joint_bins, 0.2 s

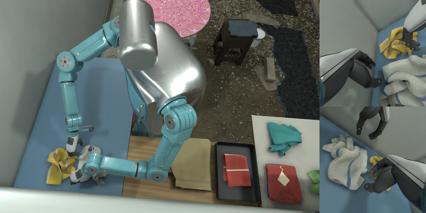R joints 75 12 -114 72 44 -30 55, 511 1 61, -1 -1 -100, 79 62 -2, 35, tips 15 22 125, 22 71 126, 4 72 126. L joints 29 21 -38 92 8 -68 38, 532 162 98, 4 0 -100, -100 1 -4, 44, tips 15 -17 124, 21 -77 126, 4 -76 125. Torso joints 381. Base. Camera 247 425 1213, -21 -35 -92, -88 48 2

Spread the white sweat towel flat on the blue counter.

127 127 128 126 128 130 127 93 128 128 128 128 128 128 128 128 128 133 123 126 113 129 137 123 116 128 128 128 128 128 128 128 128 128 128 128 128 128
